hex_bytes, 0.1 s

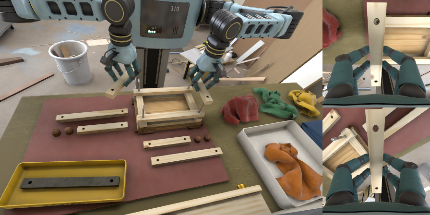R -89 356 423, -1 100 0, -93 -1 37, 21, tips 18 -19 130, 19 18 130, -19 19 130, -19 -18 130. L 200 376 452, 0 100 0, -98 0 -20, 20, tips 19 18 131, 19 -18 131, -19 -19 131, -19 18 130. Base. Camera 551, 9 76 65, 99 -12 0

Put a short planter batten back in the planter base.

82074285F815800639F228008008008008008008008008008008008007FF8057FC800800800F39800800800800800800800800800800800800800800800
